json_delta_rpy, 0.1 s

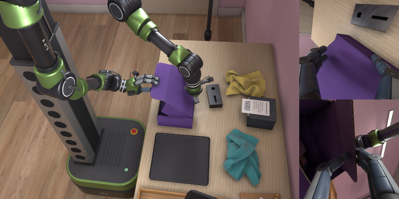R 370 -15 177, 95 -1 31, -31 0 95, 0, tips 0 -4 142, 12 9 146, -12 9 146. L 520 26 107, -7 56 -83, 33 -77 -55, 109, tips 0 65 145, 12 -62 147, -12 -62 146. Base. Camera 546 -830 1175, -16 58 -80, 99 15 -9

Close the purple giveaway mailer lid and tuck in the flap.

{"right": {"position": {"x": 1.0, "y": 0.1, "z": -6.9}, "thumb": {"thumb_x": 0.0, "thumb_y": -0.8, "thumb_z": 1.2}, "index": {"index_x": 0.0, "index_y": -0.6, "index_z": -0.9}}, "left": {"position": {"x": -0.5, "y": -0.1, "z": 0.3}, "rotation": {"roll": -0.1, "pitch": -0.2, "yaw": 0.3}, "grip": 0.86}}
